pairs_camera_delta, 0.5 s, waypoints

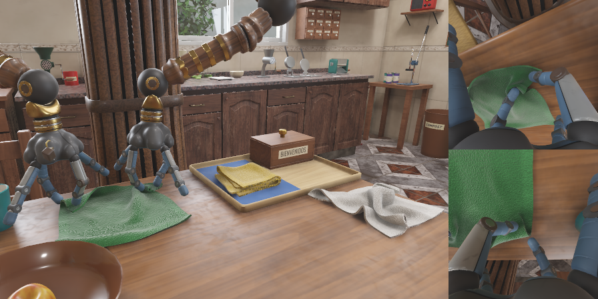R -405 125 797, 10 96 27, -93 -1 37, 38, tips 0 -29 179, 146 0 158, 0 29 178, -146 0 158. L -218 97 895, -9 98 18, 58 -10 81, 37, tips 0 30 178, 146 0 157, 0 -27 179, -139 0 164. Base. Camera 389, 0 -95 -30

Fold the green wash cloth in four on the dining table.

R: position x=+1 y=-17 z=-2 rotation rx=+0.0 ry=+0.0 rz=+0.1 grip=+16 thumb thumb_x=+0 thumb_y=-8 thumb_z=+0 index index_x=+0 index_y=+0 index_z=+0 middle middle_x=+0 middle_y=+7 middle_z=+0 ring ring_x=+0 ring_y=+0 ring_z=+0 | L: position x=-9 y=-3 z=+10 rotation rx=+0.2 ry=+0.2 rz=-0.4 grip=+21 thumb thumb_x=+0 thumb_y=+13 thumb_z=+1 index index_x=+0 index_y=+0 index_z=+0 middle middle_x=+1 middle_y=-10 middle_z=+0 ring ring_x=-7 ring_y=+0 ring_z=-7 | base forward=+0 left=+0 turn_left=+0.0
